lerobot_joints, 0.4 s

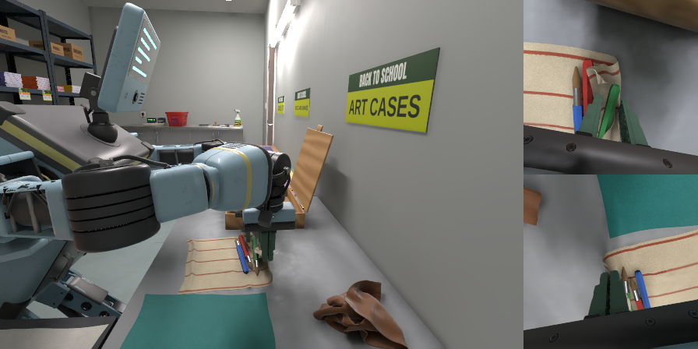R joints 139 36 -100 89 103 -86 -42, 580 -187 72, 1 6 -100, -100 -7 -1, 2. L joints 127 7 -90 76 92 -92 -21, 556 -13 28, 0 1 -100, 100 1 0, 25. Torso joints 280. Base. Camera 524 -751 398, 7 97 -23, 100 -6 2
{"right_j1.pos": 139.0, "right_j2.pos": 35.6, "right_j3.pos": -99.9, "right_j4.pos": 88.5, "right_j5.pos": 103.2, "right_j6.pos": -86.0, "right_j7.pos": -42.3, "right_grip.pos": 2, "left_j1.pos": 127.3, "left_j2.pos": 6.7, "left_j3.pos": -89.8, "left_j4.pos": 75.6, "left_j5.pos": 92.2, "left_j6.pos": -91.6, "left_j7.pos": -20.7, "left_grip.pos": 22, "t1.pos": 279.7, "forward.pos": 0.0, "left.pos": 0.0, "turn_left.pos": 0.0}

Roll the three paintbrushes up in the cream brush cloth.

{"right_j1.pos": 139.0, "right_j2.pos": 35.6, "right_j3.pos": -99.9, "right_j4.pos": 88.5, "right_j5.pos": 103.2, "right_j6.pos": -86.0, "right_j7.pos": -42.3, "right_grip.pos": 0, "left_j1.pos": 126.4, "left_j2.pos": 6.8, "left_j3.pos": -90.1, "left_j4.pos": 75.7, "left_j5.pos": 91.5, "left_j6.pos": -90.8, "left_j7.pos": -20.7, "left_grip.pos": 22, "t1.pos": 279.7, "forward.pos": 0.1, "left.pos": 0.1, "turn_left.pos": 0.0}
